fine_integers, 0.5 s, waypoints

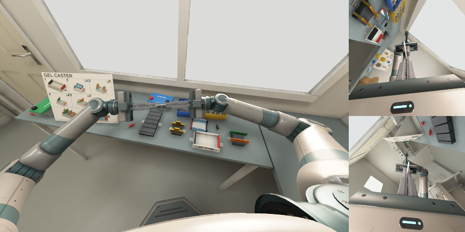R 536 -31 229, 9 100 0, -70 6 -71, 1. L 529 2 240, -9 -100 0, 70 -7 71, 1. Camera 133 -12 598, 66 -10 -74, -15 -99 0
53637,-3066,22947,-14471,6770,5412,80,52852,223,24036,15191,5462,-6856,109

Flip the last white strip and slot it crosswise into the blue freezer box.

53633,-3177,22956,-14465,6778,5412,0,52834,279,24051,15191,5472,-6861,1809
